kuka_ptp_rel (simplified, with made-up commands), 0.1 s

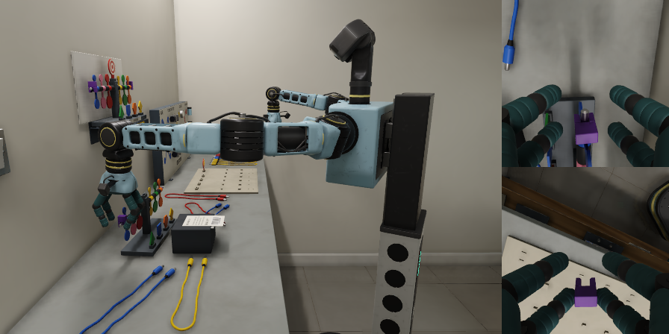R joints 100 55 -91 65 -88 99 46, 554 -414 192, 1 1 -100, -82 58 0, 27, tips 19 -21 131, 19 22 131, -19 16 133, -19 -15 133. L joints 108 73 -110 66 -83 82 18, 501 562 130, 12 1 -99, 89 44 11, 39, tips 19 28 131, 19 -28 131, -19 -28 132, -19 29 131. Torso joints 691. Base. Camera -200 1106 470, 49 -84 -24, -87 -50 0

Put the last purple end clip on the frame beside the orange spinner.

R: GRIP(26.9)
L: PTP_REL {A1 -0.27, A2 -0.06, A3 -0.05, A4 -0.14, A5 0.09, A6 -0.29, A7 -0.09}
L: GRIP(38.5)
L: SET_middle({middle_x 0.0, middle_y 1.7, middle_z -0.4})
